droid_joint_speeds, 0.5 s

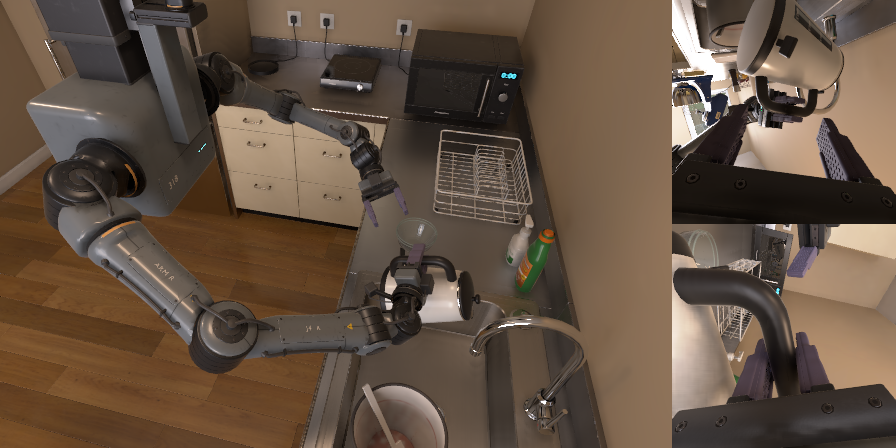R joints 63 25 -89 60 3 49 133, 635 21 1188, 13 99 0, -38 5 92, 27. L joints 19 51 -30 105 -34 10 25, 543 151 1179, 49 -83 -28, 85 38 36, 76. Torso joints 628. Base. Camera 578 -665 1917, -16 70 -69, 97 22 1

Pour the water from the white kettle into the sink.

[-0.04, -0.04, 0.09, -0.07, -0.11, 0.03, 0.19, 1.00, -0.51, 0.24, 0.17, 0.56, 0.20, -0.67, 0.55, 0.20, 0.000, 0.000, 0.000, 0.000]
